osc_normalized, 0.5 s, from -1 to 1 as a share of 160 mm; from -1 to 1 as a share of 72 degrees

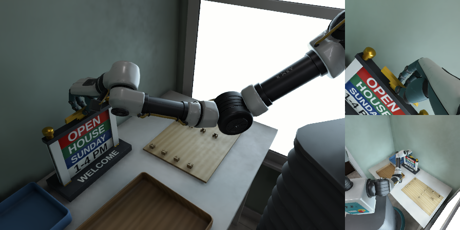R 647 -450 267, 20 -32 -93, 79 -50 35, 1, tips 18 37 124, 23 56 124, 2 51 123, -10 40 63, -21 38 55. Base. Camera 558 217 698, -24 -78 -58, -96 27 3

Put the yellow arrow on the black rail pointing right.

[-0.008, 0.000, -0.015, 0.050, -0.058, 0.036, 1.00, 0.000, 0.000, 0.000, 0.000, 0.000, 0.000, 0.000, 0.000, 0.000, 0.000, 0.000, 0.000, 0.000, 0.000, 0.000, 0.000, 0.000, 0.000]
